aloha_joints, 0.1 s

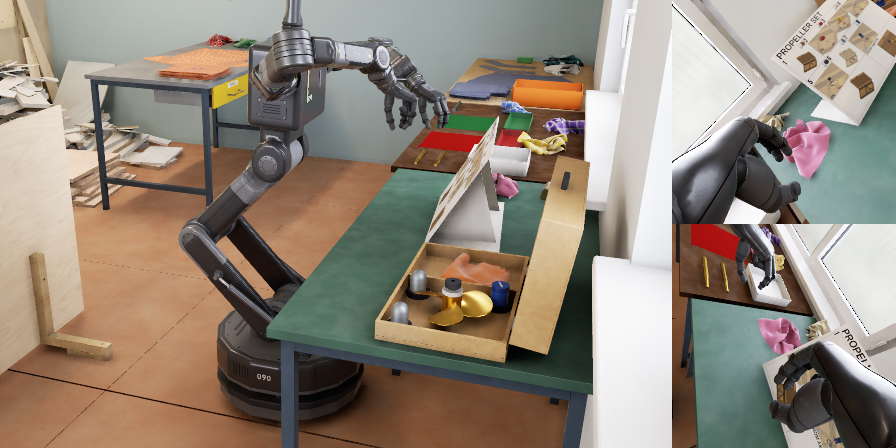R joints 134 56 -121 130 93 -45 28, 378 -130 1043, 0 0 -100, 69 73 0, 20, tips 15 29 124, 23 64 126, 6 64 125, -10 40 66, -21 39 60. L joints 89 68 -91 133 46 -49 53, 438 170 980, 24 -13 -96, -85 45 -27, 34, tips 15 -23 125, 23 -71 126, 6 -72 125, -10 -40 66, -22 -39 59. Torso joints 285. Base. Camera 799 -2237 1556, -26 90 -36, 96 28 2
[1.556, 1.189, -1.594, 2.321, 0.809, -0.853, 0.933, 0.35, 0.015, -0.023, 0.125, 0.023, -0.071, 0.126, 0.006, -0.072, 0.125, -0.010, -0.040, 0.066, -0.022, -0.039, 0.059, 2.334, 0.970, -2.115, 2.273, 1.620, -0.790, 0.495, 0.21, 0.015, 0.029, 0.124, 0.023, 0.064, 0.126, 0.006, 0.064, 0.125, -0.010, 0.040, 0.066, -0.021, 0.039, 0.060, 0.285, 0.000, 0.000, 0.000]

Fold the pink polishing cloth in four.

[1.413, 1.190, -1.586, 2.308, 0.513, -0.774, 1.090, 0.35, 0.015, -0.023, 0.125, 0.023, -0.071, 0.126, 0.006, -0.071, 0.125, -0.010, -0.040, 0.066, -0.021, -0.039, 0.059, 2.334, 0.970, -2.115, 2.273, 1.619, -0.790, 0.495, 0.21, 0.015, 0.029, 0.124, 0.023, 0.064, 0.126, 0.006, 0.064, 0.125, -0.010, 0.041, 0.066, -0.021, 0.039, 0.060, 0.285, 0.000, 0.000, 0.000]
